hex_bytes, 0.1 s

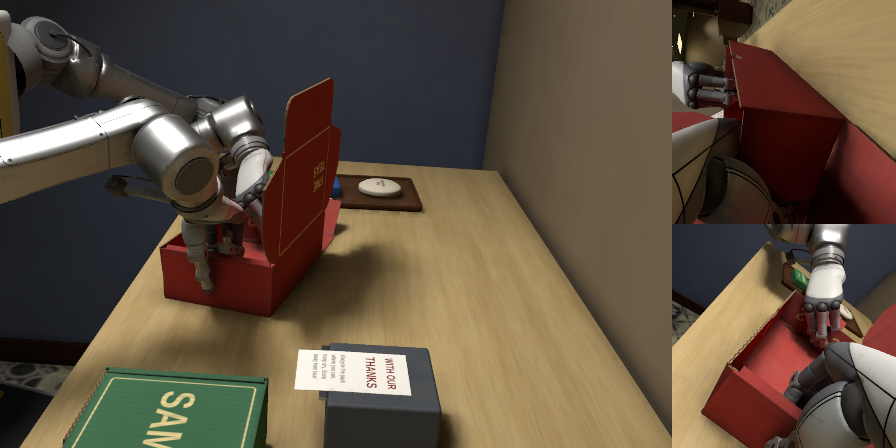R -146 432 923, 5 100 3, 26 -4 97, 9, tips 16 36 135, 24 61 134, 6 61 132, -11 47 59. L -56 445 1138, 69 70 -19, 27 0 96, 0, tips 17 -41 134, 24 -54 135, 7 -54 134, -11 -46 60. Base. Camera 473, 2 35 94, 100 -6 0

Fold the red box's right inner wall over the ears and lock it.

7FD8018138158077FFFFF7FA7F380580080080080180F804800800800800800800800800800FFC800800800800800800800800800800800800800800800
